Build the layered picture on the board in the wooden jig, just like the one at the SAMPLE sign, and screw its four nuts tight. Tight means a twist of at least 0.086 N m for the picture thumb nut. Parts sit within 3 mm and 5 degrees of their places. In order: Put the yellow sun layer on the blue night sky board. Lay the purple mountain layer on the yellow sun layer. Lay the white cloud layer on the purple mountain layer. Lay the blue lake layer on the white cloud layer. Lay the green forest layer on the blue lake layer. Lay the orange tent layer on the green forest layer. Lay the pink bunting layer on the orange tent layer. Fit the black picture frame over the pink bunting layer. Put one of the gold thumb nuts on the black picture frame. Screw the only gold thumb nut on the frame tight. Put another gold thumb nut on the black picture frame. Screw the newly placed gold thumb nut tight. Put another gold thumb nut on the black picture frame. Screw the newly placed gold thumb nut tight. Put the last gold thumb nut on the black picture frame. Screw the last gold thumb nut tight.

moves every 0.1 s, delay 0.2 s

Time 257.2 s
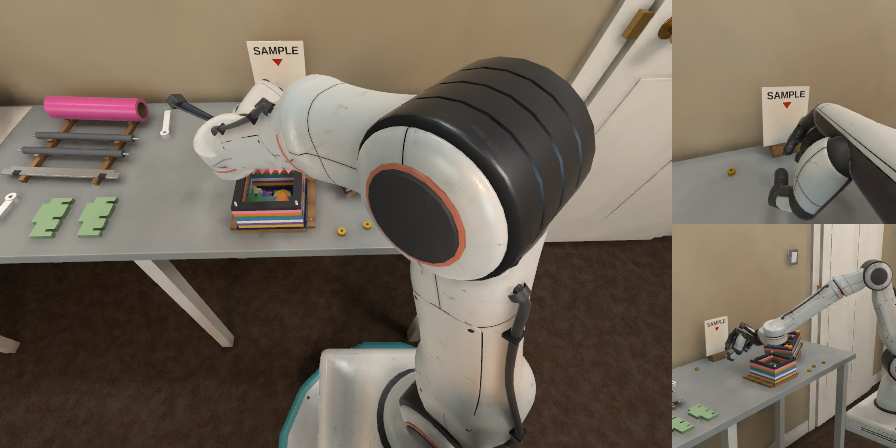C555 R452620411467574558558468575013t524542655i525591657m509562605r486557594l470556584e519534282 E500554

R501484499e499484501
R501478499e499480500
R501475499e501479499
R501473499e501479498
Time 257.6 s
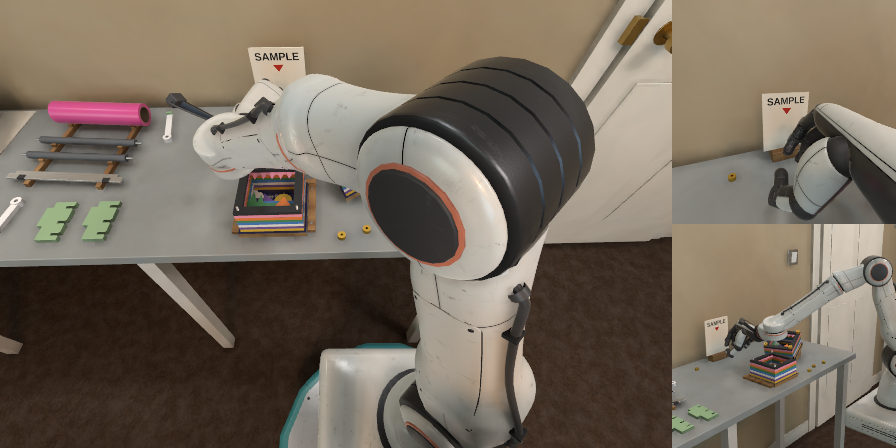C555 R452619411467574558558468575013t524542655i525591657m509562605r486557594l470556584e519535282 E500554

R501477499e500480500
R501480500e499480501
R501479500e499480501
R501478499501500500500e500480500
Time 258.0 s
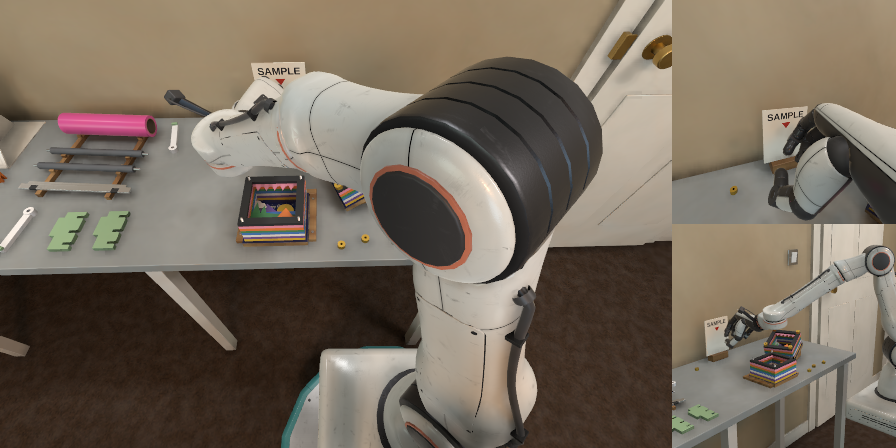C555 R452618411467574558558468575013t524542655i525591657m509562605r486557594l470556584e519535281 E500554

R501478499e500480500
R501480499e499481501
R501480499e499480501
R501479499e499480501
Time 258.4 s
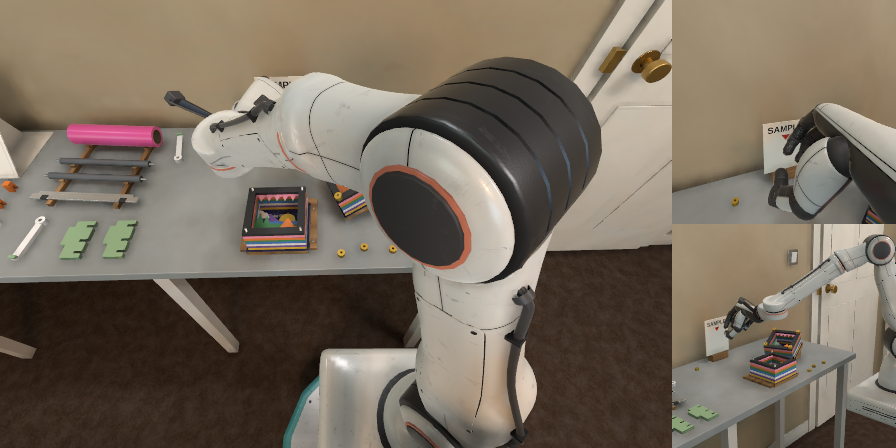C555 R452618411467574559558467574013t524542655i525591657m509562605r486557594l470556584e519534281 E500554

R501479500e499480501
R501481500e499480501
R501486499e498481502
R501492499e498489502
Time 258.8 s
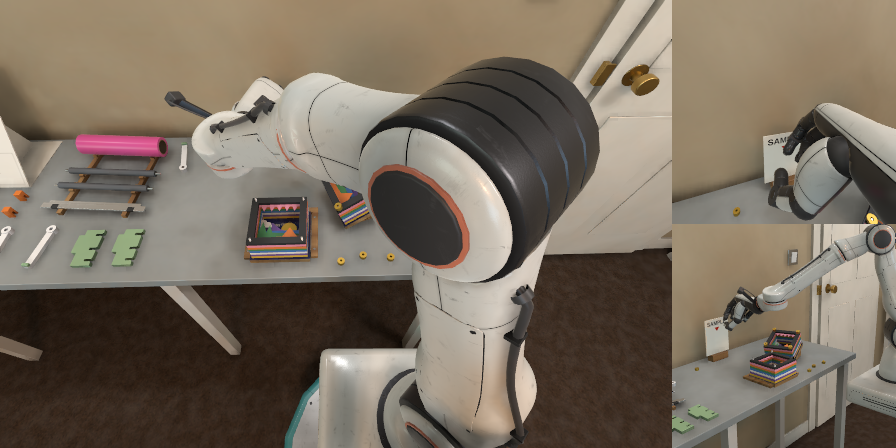C555 R452619411467574559558467574013t524542655i525591657m509562605r486557594l470556584e519535282 E500554

hold
hold
hold
hold
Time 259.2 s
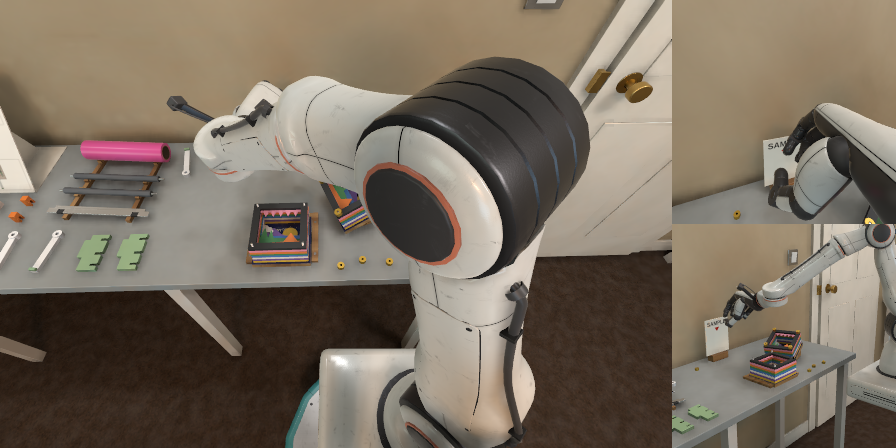C555 R452620411467574559558467574013t524542655i525591657m509562605r486557594l470556584e519534282 E500554

hold
B500503500
B500511500
B500521500
B499532500
